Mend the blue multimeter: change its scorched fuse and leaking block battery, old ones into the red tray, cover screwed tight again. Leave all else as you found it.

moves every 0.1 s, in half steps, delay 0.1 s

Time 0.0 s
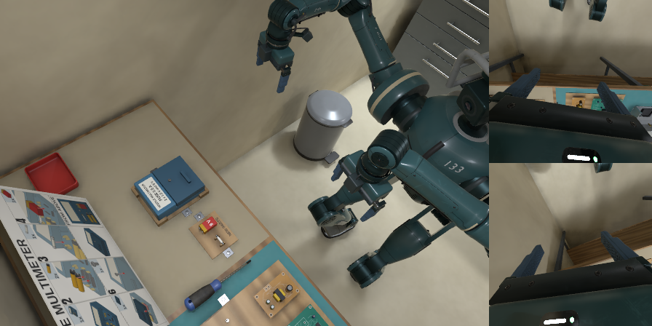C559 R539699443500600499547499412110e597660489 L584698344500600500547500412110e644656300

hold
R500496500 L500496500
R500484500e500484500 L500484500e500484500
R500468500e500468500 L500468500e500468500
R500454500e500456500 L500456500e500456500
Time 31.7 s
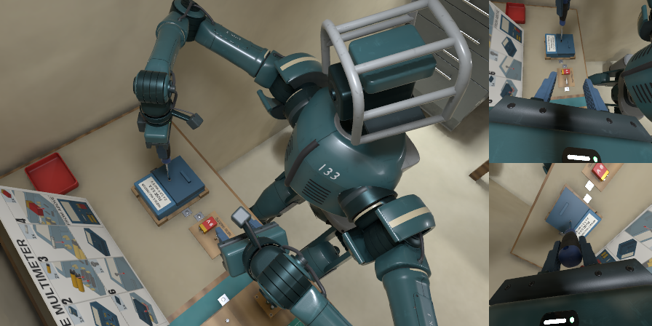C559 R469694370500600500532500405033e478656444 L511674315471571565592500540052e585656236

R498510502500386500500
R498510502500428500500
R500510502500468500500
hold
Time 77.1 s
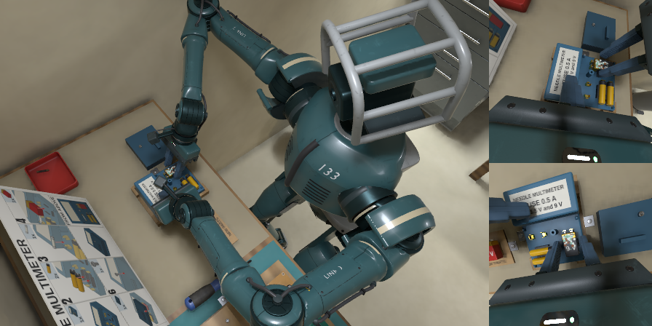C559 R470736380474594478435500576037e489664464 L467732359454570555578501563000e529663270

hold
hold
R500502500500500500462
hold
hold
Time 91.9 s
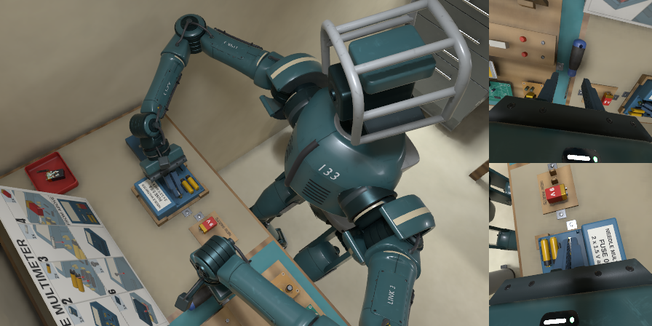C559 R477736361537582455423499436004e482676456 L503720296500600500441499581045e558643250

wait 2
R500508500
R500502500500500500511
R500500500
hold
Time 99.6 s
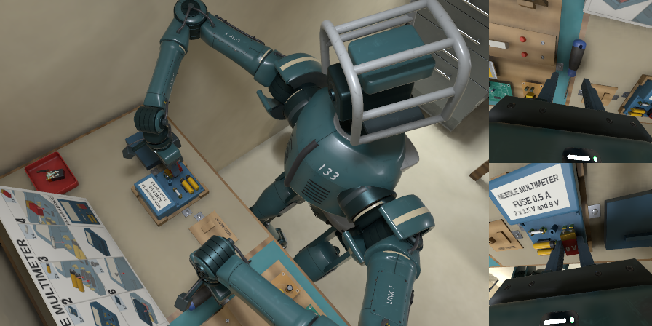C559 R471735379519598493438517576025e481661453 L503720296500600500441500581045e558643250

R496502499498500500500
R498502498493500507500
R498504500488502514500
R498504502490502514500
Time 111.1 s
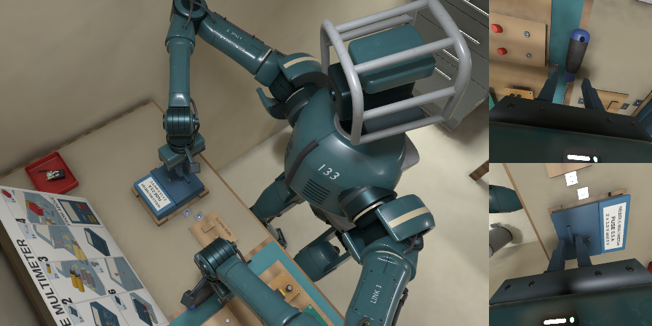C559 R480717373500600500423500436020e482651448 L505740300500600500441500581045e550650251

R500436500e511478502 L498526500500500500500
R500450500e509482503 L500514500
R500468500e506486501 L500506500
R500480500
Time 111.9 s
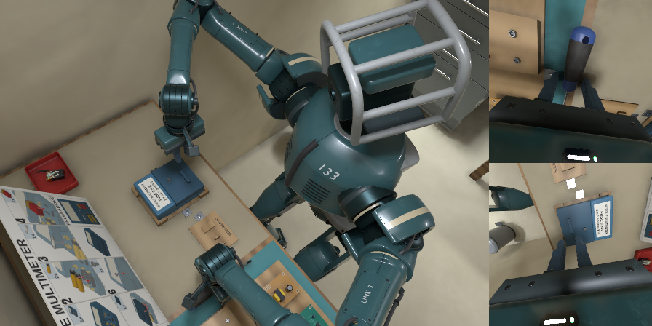C559 R480705373500600500423500436020e484646448 L505744301500600500441500581045e549652252

L500500500500500500460
L500500500500500500460
hold
hold
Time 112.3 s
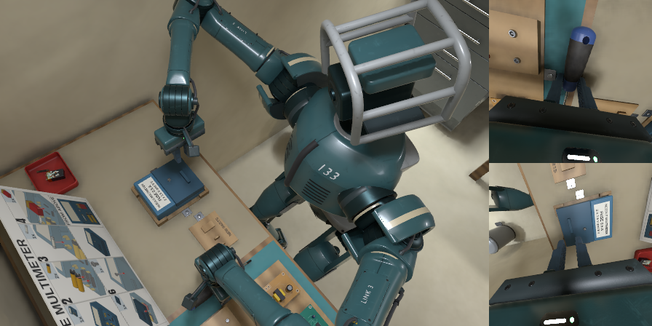C559 R480705373500600500423500436020e484647448 L505744301500600500441500581027e549652252

hold
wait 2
L500474500
L500448500500502500500
L500424502498506502500e524458500
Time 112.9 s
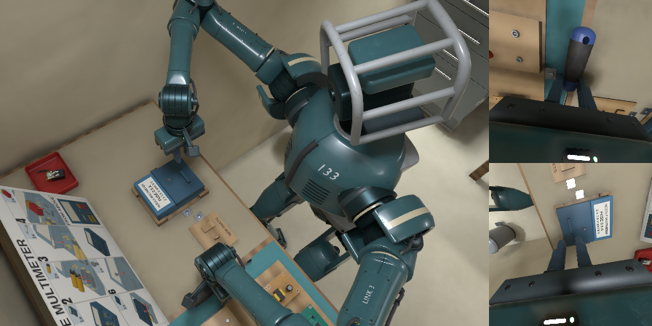C559 R480705373500600500423500436020e484647448 L505739301500600500441500581027e550650251

R504498497498500498504 L499414506497514505500e525454504
R510482486493502495500 L498414512492534513500e529454504
R520462471486506488511 L499422518489554522500e531460503
R533436450475512480500 L498428527489572530500e536468496
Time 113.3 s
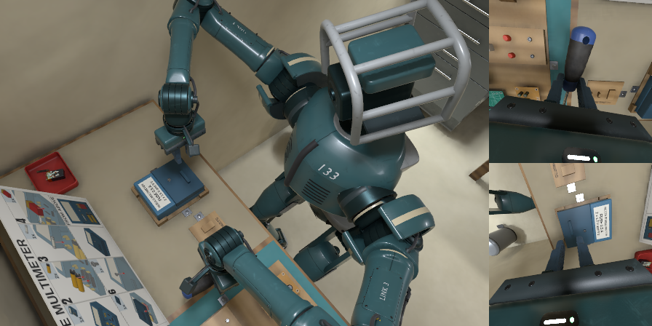C559 R482701370504600495422500438032e484646448 L505722303490599496462499592027e556640252

R542418435466516475508 L497430533491582534500e544480485
R545406428461518474500 L496430537498586537500e554494473
R545404426459520474508 L498430541504586538500e561510464
R545404426457520474500 L501430542510586537500e564528457
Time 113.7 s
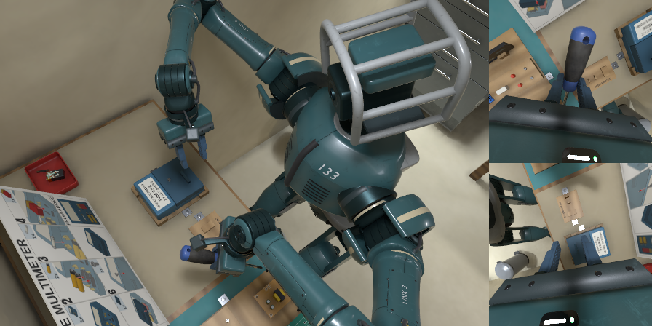C559 R491683356519593468415500448048e485644448 L504707311465593508521500598026e567639247

R543404426458518476505 L503430546516588536500e562544456
R537420439465514481500 L506430548521590533500e550556460
R527438453473510486500 L509432547525586528500e533558468
R516460471482508491500 L508440539524572523500e513554478
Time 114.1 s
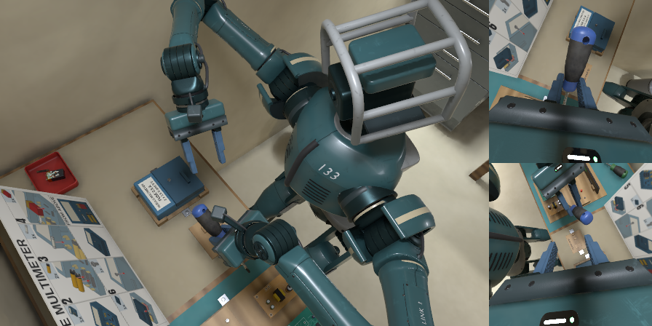C559 R499665342526577442409500458053e485642447 L506691321462578549579500561026e577649239

R507476483489504494500 L509454531523558515500e500542486
L507470519515538508500
R502500498 L504484512509520505500
L501492506504510501500
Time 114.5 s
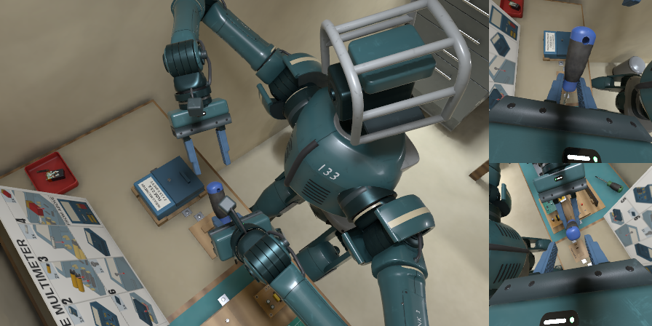C559 R500663340527575440409500459053e485642447 L507685325471571565591500541026e577655237

hold
L500500500500500500500
hold
hold
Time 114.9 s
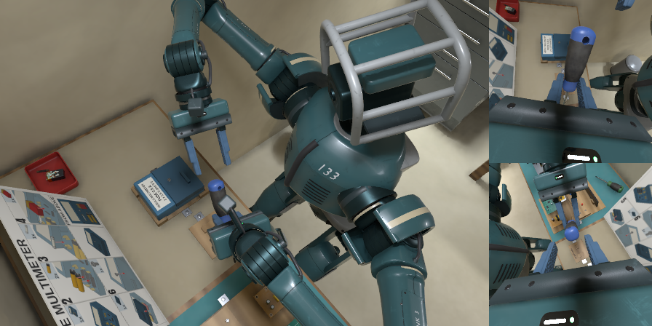C559 R500664340527575440409500459053e485642447 L507685325471571565592500540026e576655237

R503518481500502500497
R508538462
R517552453
R519554452
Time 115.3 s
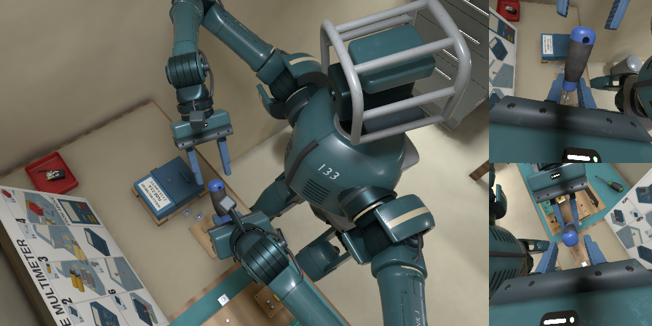C559 R502672333527575440408500460050e483642442 L507685325471571565591500540026e576655237

R516546461
R511534470
R507522481
R504514489 L500500500
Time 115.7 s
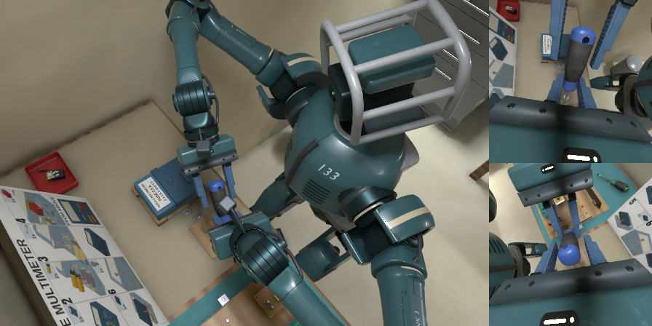C559 R504678327527575440408500460050e481642436 L507685325471571565591500540026e576655237

R503506495
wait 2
R500500500500500500460
R500500500500500500460
R500500500500500500460
hold
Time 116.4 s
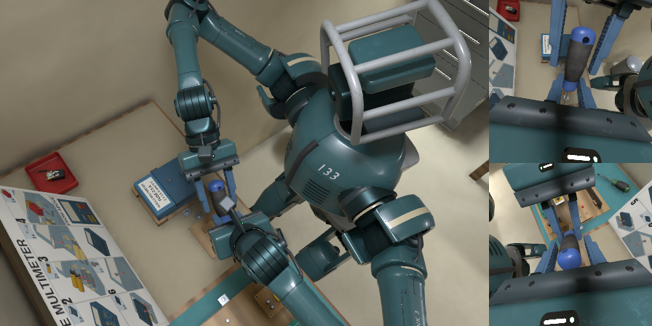C559 R505679327527575439408500460050e481642435 L507685325471571565591500540026e576655237

hold
R500500500500500500460
R500500500500500500462
R498500500
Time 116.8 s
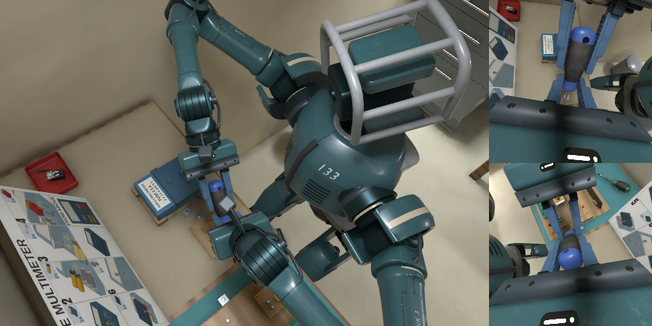C559 R505679327527575439409500460033e481642435 L507685325471571565591500541026e576655237

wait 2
L502500500500500500526
hold
L500500500
hold
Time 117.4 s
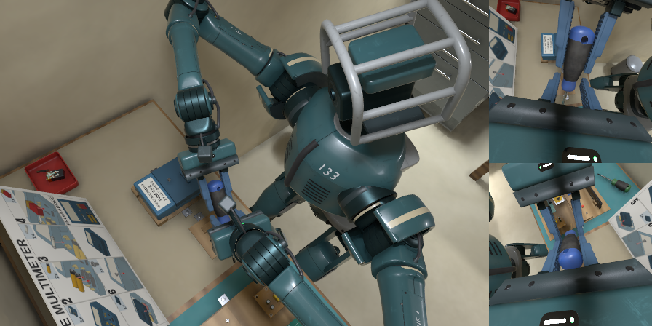C559 R505679327527575439408500460033e481642435 L507685325471571565591500541047e577655237

hold
hold
R499506504 L506486487
R496514513 L516462463
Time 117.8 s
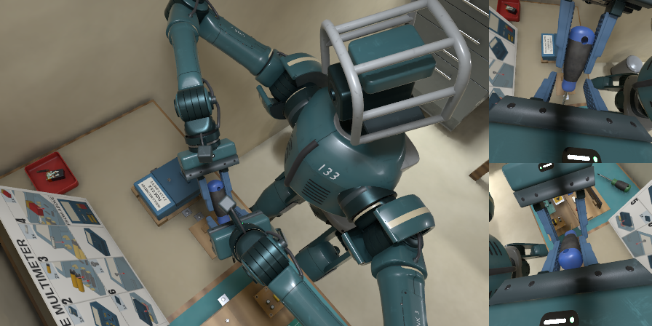C559 R505679327527575439408500460033e481642436 L507684324471571565591500541052e577655237

R486520528502488502500 L521448452
R475522546511466506500e492528511 L519452456
R463520561518440513500e487526494 L513466470
R452514570524418523500e483518472 L507480481
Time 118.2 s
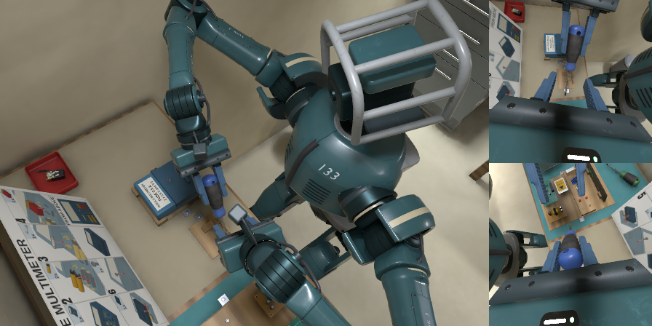C559 R499684338537582456424499434033e479647438 L511674315471570565591500541052e585656236

R445510576523404529500e486508460 L505490491
R441508576519400533500e490500461
R437506577514400536500e496496472
R435506573508400539500e498496490 L500500500
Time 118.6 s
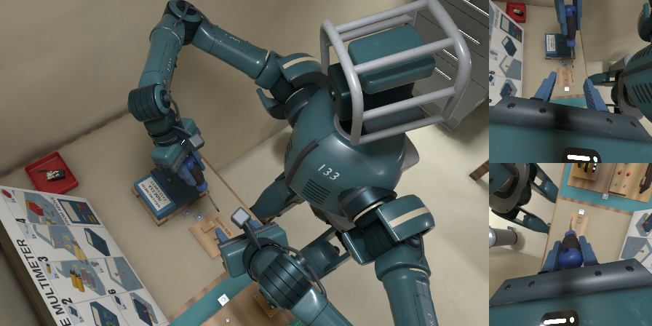C559 R488685352535593490477499403033e477648431 L511674314471571565591500541052e586655236

R432504571500400540500e502502510
R432504568494402539500e505508532
R436504559489410534500e509510543
R448502545488428528500e509514545
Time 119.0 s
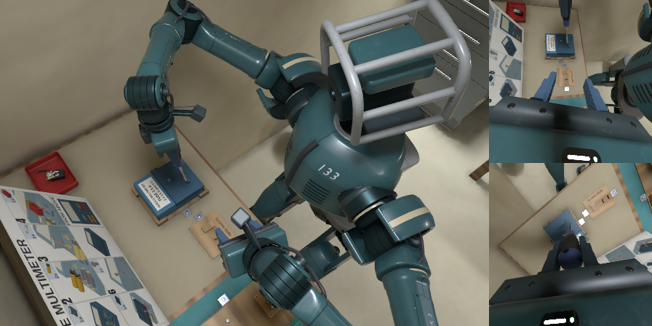C559 R473686366508600503550499413033e478650436 L511674315471571565591500541052e586656236

R464500530491448520500
R478500518494468511500
R489500510497484505500
hold
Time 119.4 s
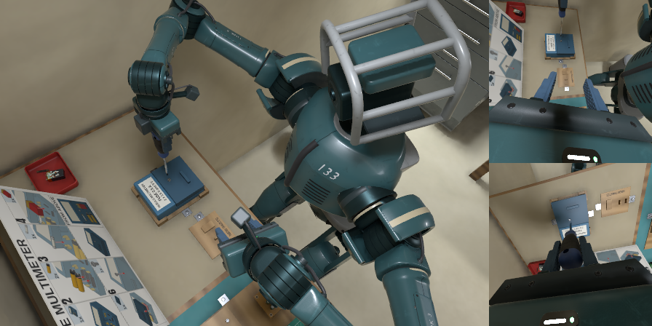C559 R469686370500600500567500425033e479652442 L511674314471571565591500541052e585656236

hold
hold
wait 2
R504514501
R507528503
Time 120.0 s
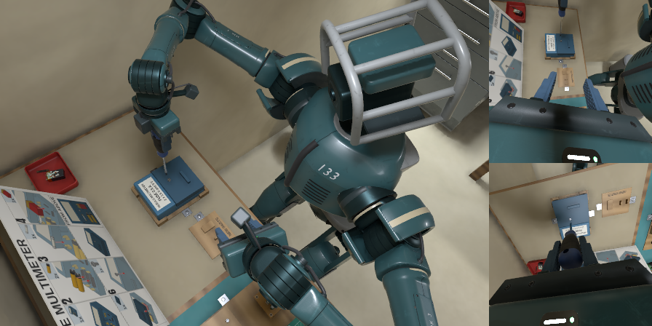C559 R469687370500600500567500426033e479653443 L511674314471571565591500541052e585656236

R505534505
R505530503
R503524504
R502516502
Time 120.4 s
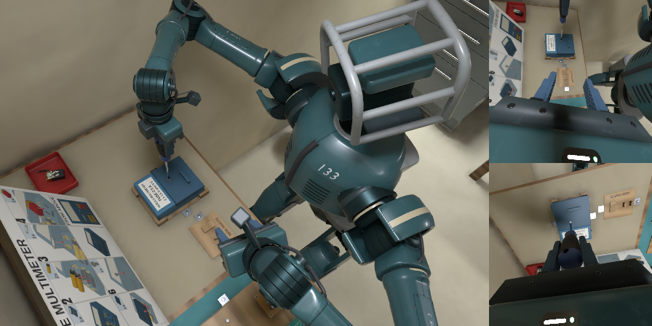C559 R470694371500600500567500426033e479656444 L511674314471571565591500541052e585656236

R500508500
R500504500
R500504500
hold
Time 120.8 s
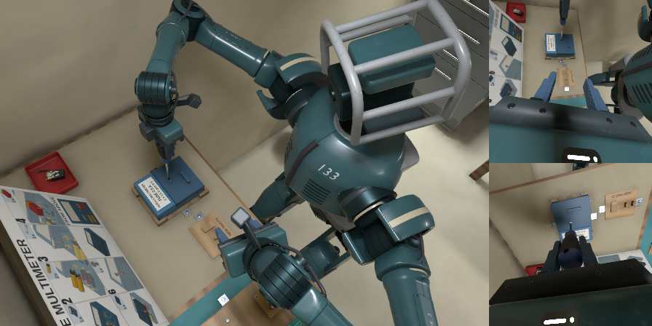C559 R470695371500600500567500426033e479656445 L511674315471571565591500541052e585656236

hold
R502504498500548498500
R502508498502594498500e504486501
R501508496502618498500
R501508496502620498500
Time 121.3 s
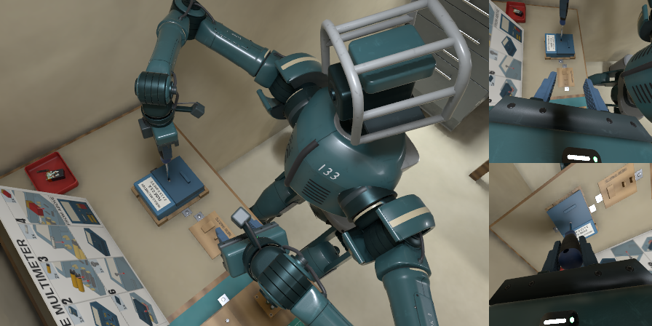C559 R470695370500600500520500402033e479654445 L512674314471571565591500541052e585655236

R501508496502620498500
R501508496500620498500e504488499
R499508496500620498500e506484501
R499508496500622498500e506484499
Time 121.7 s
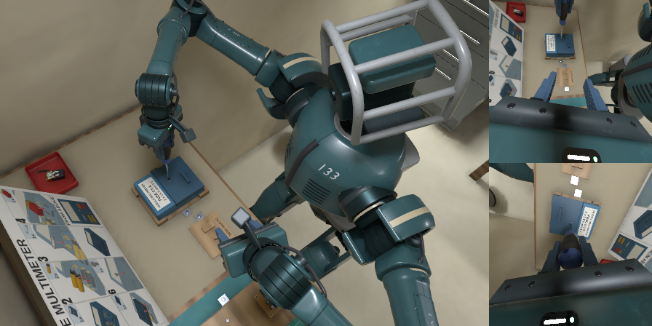C559 R470695370499600500439500421033e480651444 L512674315471571565591500541052e585656236

R497508496500620498500e506484499
R497508496500620498500
R497508496500620498500
R497508496500620498500
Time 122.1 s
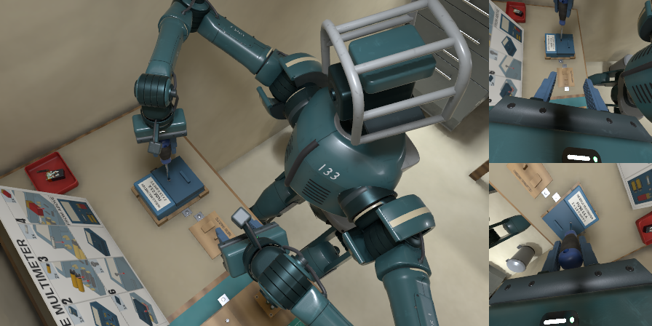C559 R469695369499600501400499505033e481647444 L511674315471571565591500541052e585656236

R496508499500620498500e506486501
R496508501500620498500e509482503
R498508500500620498500e509484503
R498508500500620498500e508486501
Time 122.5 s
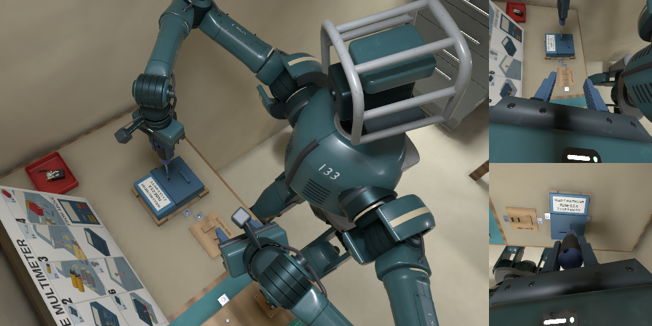C559 R469695369499600501438499579033e483644443 L512674315471571565591500541052e585655236

R498508500500622498500e509484503
R498508502500620498500e509484503
R500508502500620498500e509484503
R500508502500620498500e511484502
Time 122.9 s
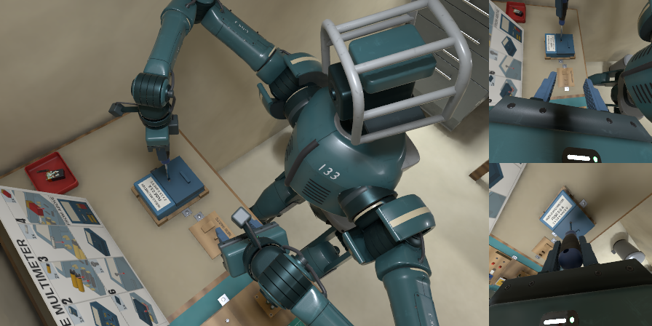C559 R468695370499600501519499598033e485640444 L511674315471571565591500541052e585655236

R502508502500620498500e512482500
R502508502500614498500
R502500500500572498500
R502494498498520498500
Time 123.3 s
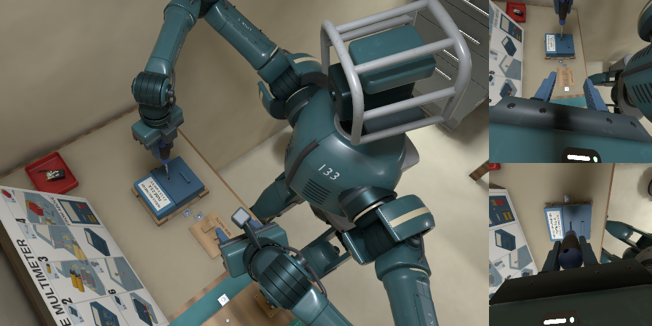C559 R468695371500600501573500568033e487636444 L511674314471571565591500541052e585656236

R499492496498458498500
R499494496498410500500
R498498498498386500500e488518502
R498500498498382502500
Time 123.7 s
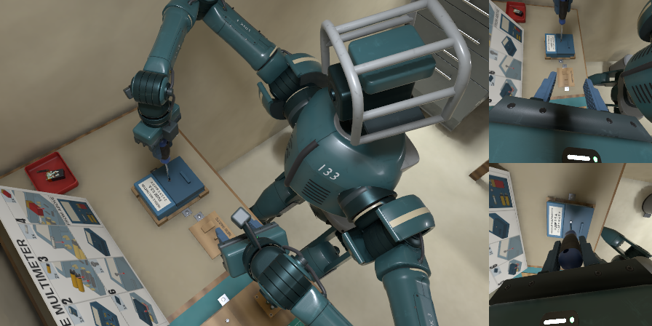C559 R468694370500600500519500598033e485639444 L511674314471571565591500541052e585655236

R499498496498382502500
R501500496498382502500
R502500498498382500500e492516499
R504500499498380500500
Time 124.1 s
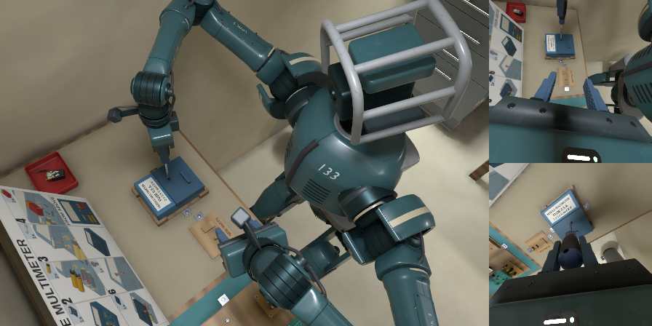C559 R469694369500600500447500585033e483643444 L511674314471571565591500541052e586655236

R504498497498382502500
R504500499500380502500
R504500499500382500500e494514499
R504500501498382500500
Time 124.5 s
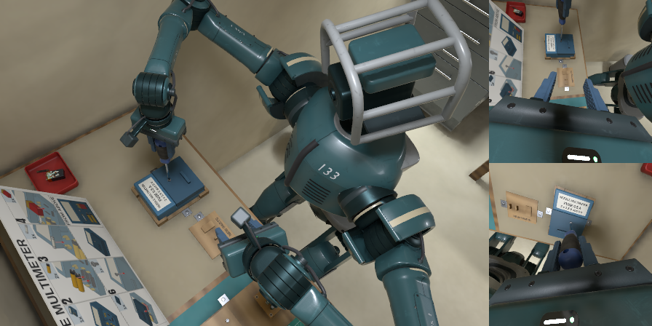C559 R469694369500600500400500505033e481647444 L511674314471571565591500541052e586655236

R504500501498382500500
R502500502498382500500e494516499
R502500502500380500500
R501500504498380502500
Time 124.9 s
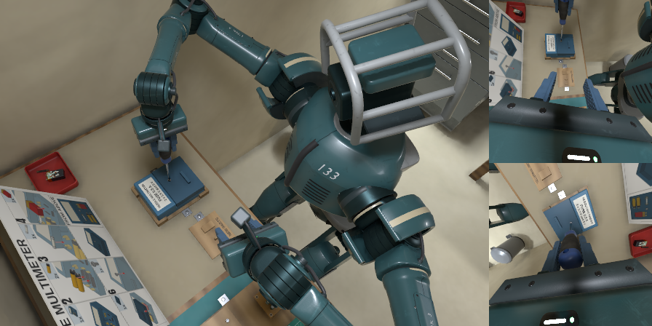C559 R470694369500600500431500428033e480650444 L511674314471571565591500541052e585655236

R501500504498382502500e496514503
R501500504500382500500
R501498504500380500500
R499500504498380500500e498510502
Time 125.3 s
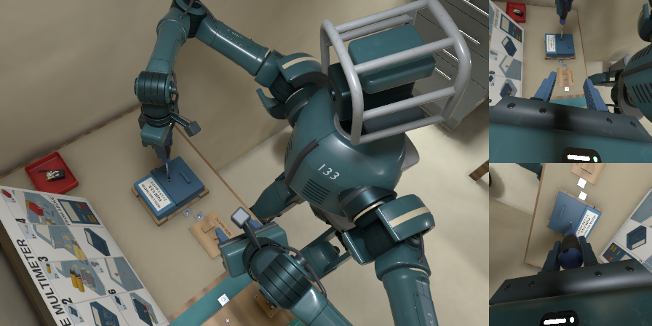C559 R470694370500600500510500400033e479654444 L511674314471571565591500541052e585656236

R499500504498380500500
R498500502498390502500
R498508500500428502500
R500514500
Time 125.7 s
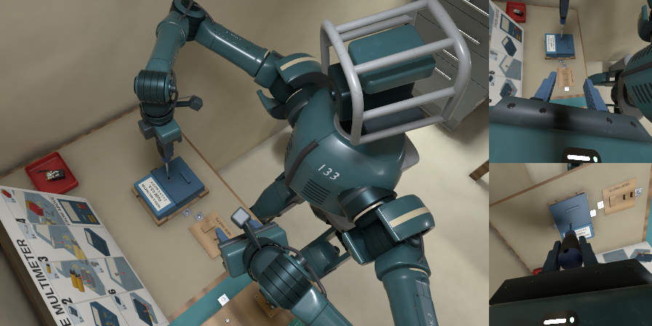C559 R470694371500600500565500424033e478656444 L511674314471571565591500541052e585656236

R500512500
R500508502500500500500
hold
hold
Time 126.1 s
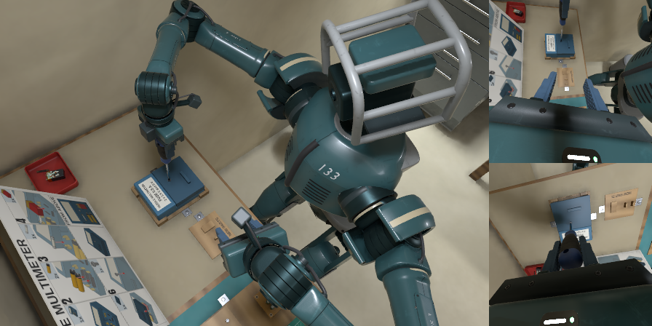C559 R470695371500600499567500426033e478657445 L511674315471571565591500541052e585656236

R500508498502548500500
R502508498502596498500e504486499
R502508498502618498500
R501508496502622498500
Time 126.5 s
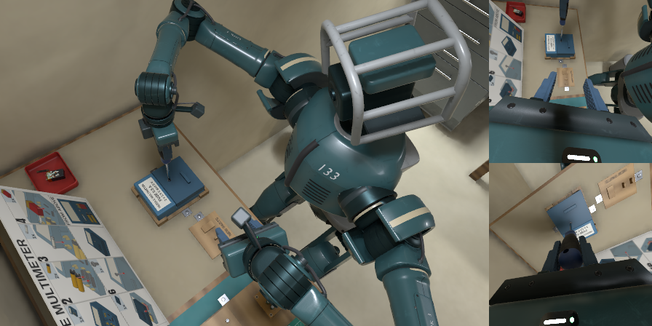C559 R470695370500600500520500402033e479655445 L512674314471571565591500541052e585656236

R501508496502620498500
R501508496502622498500e504486499
R499508496500620498500e506482499
R499508496500620498500e506482499
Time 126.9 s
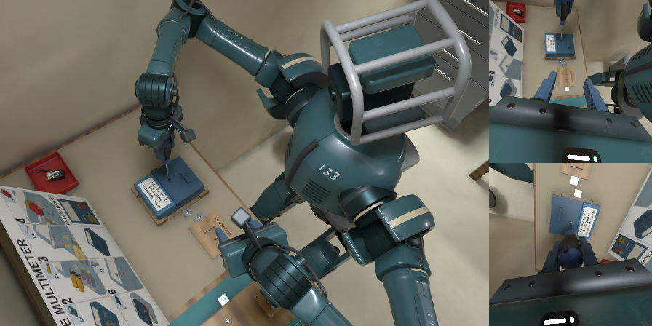C559 R470695370500600500431500427033e480651444 L512674315471571565591500541052e585656236

R497508496500620498500
R497508496500622498500
R495508497500622498500
R495508497500620498500e506484499
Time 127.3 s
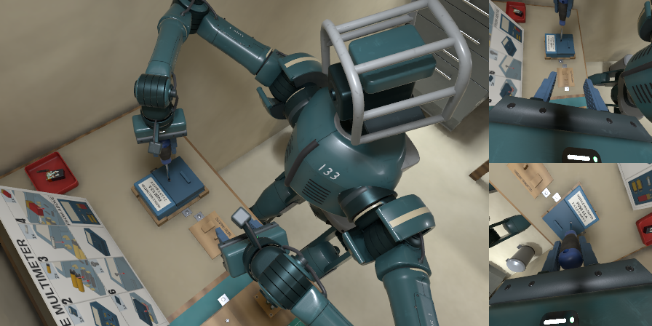C559 R470695369500600500400500494033e481649444 L512674315471571565591500541052e585656236

R496508499500620498500e508482501
R496508499500622500500e508484501
R496508501500622500500e506488501
R496508501500622500500e507486503
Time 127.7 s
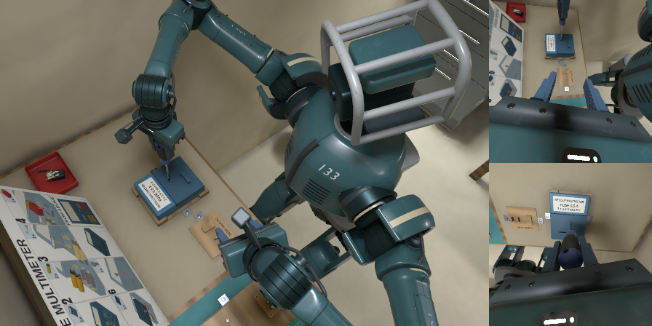C559 R469695369500600501430499571033e482645443 L512674314471571565591500541052e585656236

R496508503500622500500e509484503
R498508502500622500500e511482502
R498508502500620500500e511484502
R498508502500622498500e511484502
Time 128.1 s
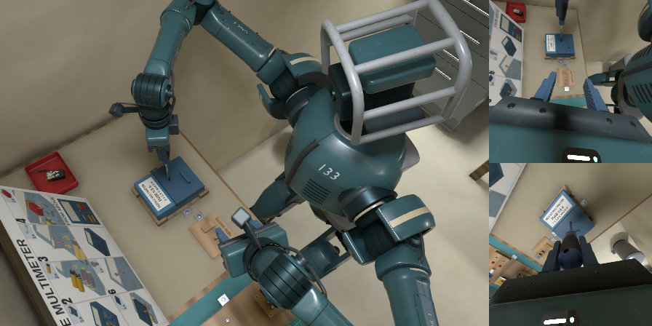C559 R468695370500600500507500600033e484641444 L512674314471571565591500541052e585656236

R500508502500622498500e511482502
R500508502500614500500
R502500502500574500500
R500494500500524500500
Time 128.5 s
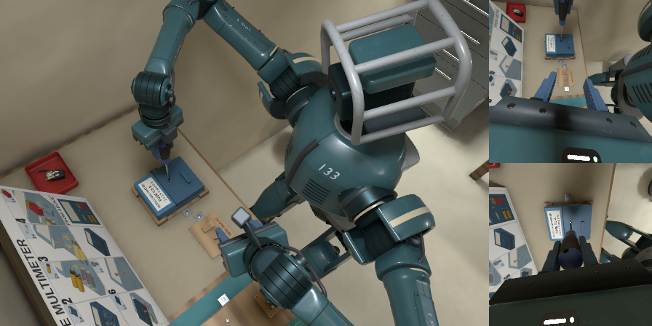C559 R469695371500600500573500568033e486638444 L511674314471571565591500541052e586655236

R498492498500460500500
R497494496498410500500
R499498496498386500500
R499500496498382500500e491514497
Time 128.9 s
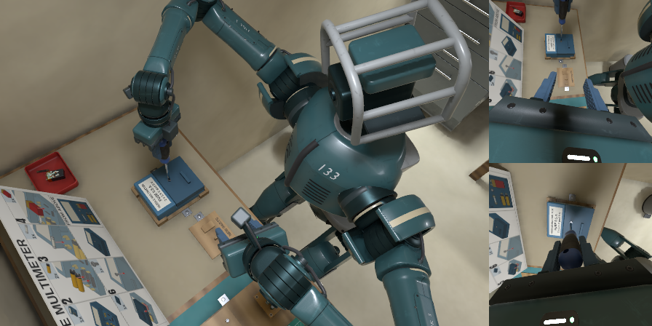C559 R468694370500600500519500598033e484641444 L511674315471571565591500541052e586655236

R499500496498380502500
R501500496498382502500
R502500498498382502500
R502500498498382500500e492516499
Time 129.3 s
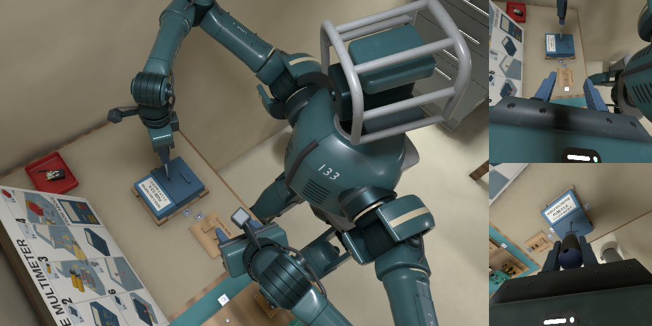C559 R468694369500600500438500579033e483644444 L511674314471571565591500541052e585656236

R504500499500382500500
R504498499500382502500
R504500499498380502500
R504500501498380500500e496512501
